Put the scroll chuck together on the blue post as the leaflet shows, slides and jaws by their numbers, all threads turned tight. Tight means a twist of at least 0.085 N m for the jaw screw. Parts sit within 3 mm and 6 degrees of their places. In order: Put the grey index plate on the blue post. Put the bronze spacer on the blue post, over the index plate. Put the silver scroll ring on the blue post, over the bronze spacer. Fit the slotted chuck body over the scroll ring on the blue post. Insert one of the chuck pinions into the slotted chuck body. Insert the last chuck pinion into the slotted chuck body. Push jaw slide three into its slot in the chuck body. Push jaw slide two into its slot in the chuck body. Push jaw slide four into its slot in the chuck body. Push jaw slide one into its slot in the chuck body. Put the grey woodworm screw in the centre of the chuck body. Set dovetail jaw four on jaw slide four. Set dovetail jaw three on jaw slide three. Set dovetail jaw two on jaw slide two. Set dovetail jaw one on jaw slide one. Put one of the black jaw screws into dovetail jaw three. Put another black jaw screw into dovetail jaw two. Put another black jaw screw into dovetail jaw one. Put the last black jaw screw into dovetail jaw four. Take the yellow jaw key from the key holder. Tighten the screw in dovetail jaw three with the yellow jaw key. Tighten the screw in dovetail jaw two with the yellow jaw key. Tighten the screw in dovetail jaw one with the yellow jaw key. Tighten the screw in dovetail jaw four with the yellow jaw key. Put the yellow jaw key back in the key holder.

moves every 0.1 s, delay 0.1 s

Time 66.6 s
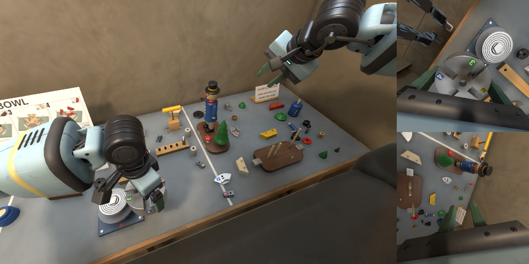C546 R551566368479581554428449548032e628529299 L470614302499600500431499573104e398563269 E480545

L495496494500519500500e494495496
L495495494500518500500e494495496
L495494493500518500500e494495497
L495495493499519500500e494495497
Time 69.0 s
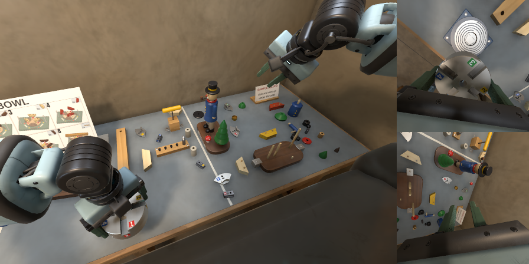C546 R551566368479581554428449548032e628529299 L459614290500600501562500579104e386559260 E480545

hold
hold
L500496500500501500500
hold
hold
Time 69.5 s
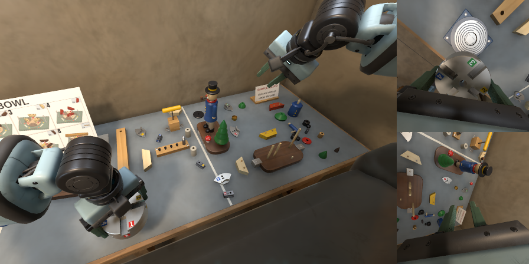C546 R551566368479581554428450548032e628529299 L459614290500600500562500578104e386559260 E480545

L492496507
L483497515
L475496521
L473496522
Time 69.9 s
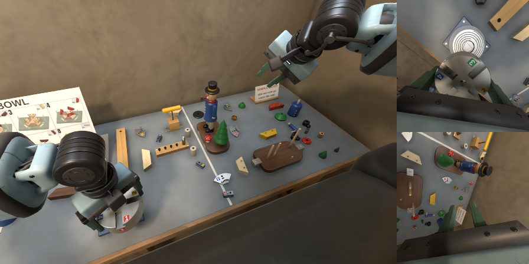C546 R551566368479581554428450548032e628529299 L453615295500600500562500578104e384558257 E480545

L476497520501500499500
L482498515
L489501509e497498497
L495503504e499499500
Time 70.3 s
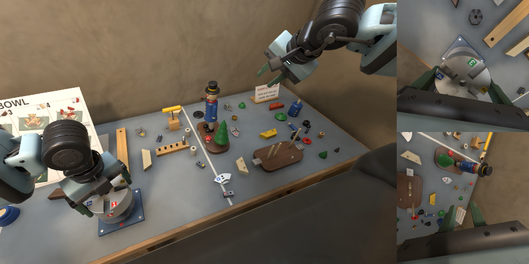C546 R551566368479581554428450548032e628529299 L444616302501600501562499578104e381558254 E480545

hold
L500497500
hold
hold
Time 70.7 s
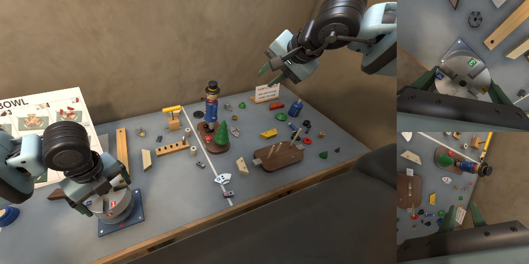C546 R551565368479581554428449548032e628529298 L444617302501600501562499578104e381558254 E480545

L500497499
L500498499499501501500
L500500499
L501501500
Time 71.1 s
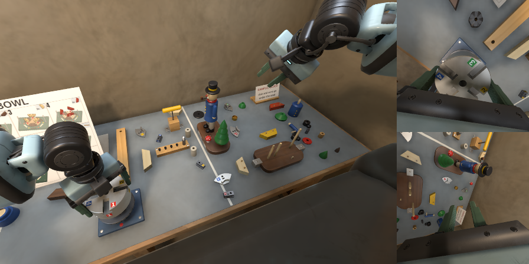C546 R551566368479581554428450548032e628529298 L444618302500600500563500578104e381558254 E480545

L501501500
L500501500
L500501499
L500501499
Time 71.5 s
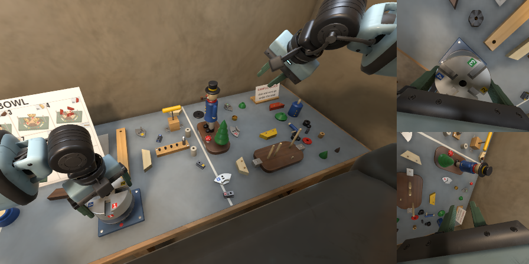C546 R551566368479581554428450548032e628529298 L444620302500600500563500578104e382559254 E480545

L500501499
L500501500
L501501500
L501501500
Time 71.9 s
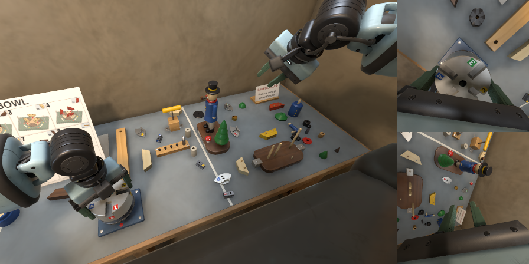C546 R551566368479581554428450548032e628529298 L444623302500600500563500578104e382560254 E480545

L500501500
L500501500
L500501499
L501501499
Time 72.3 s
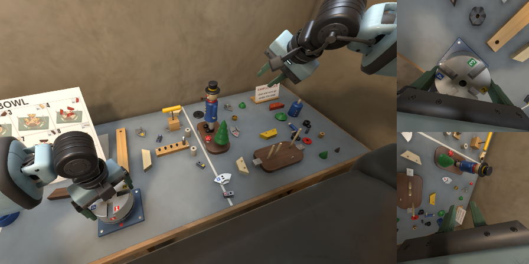C546 R551566368479581554428450548032e628529298 L444625302500600500563500578104e382562254 E480545

L500501500
L500501500
L500501500
hold
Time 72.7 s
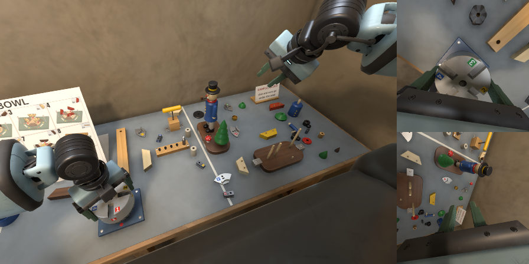C546 R551566368479581554428449548032e628529299 L444626302501600501563499578104e382562254 E480545

hold
L500496500500500500500
hold
hold
